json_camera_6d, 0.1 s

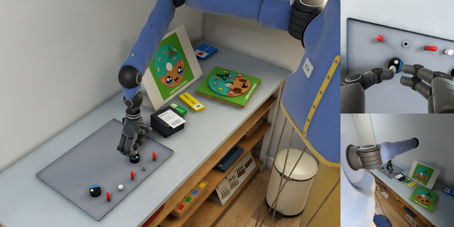R -158 160 1746, -5 82 56, -51 46 -72, 14, tips 0 -19 158, 15 18 160, -15 18 159. Camera 1276, 1 -78 -63
{"arm": {"position": [-0.158, 0.160, 1.746], "rotation": [0.857, 0.327, -0.398, -0.513, 0.463, -0.723], "gripper": 0.014, "thumb": [0.000, -0.019, 0.158], "index": [0.015, 0.018, 0.160], "middle": [-0.015, 0.018, 0.159]}}

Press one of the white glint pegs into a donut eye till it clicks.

{"arm": {"position": [-0.159, 0.169, 1.745], "rotation": [0.857, 0.327, -0.399, -0.512, 0.454, -0.729], "gripper": 0.010, "thumb": [0.000, -0.017, 0.158], "index": [0.015, 0.016, 0.159], "middle": [-0.015, 0.016, 0.159]}}
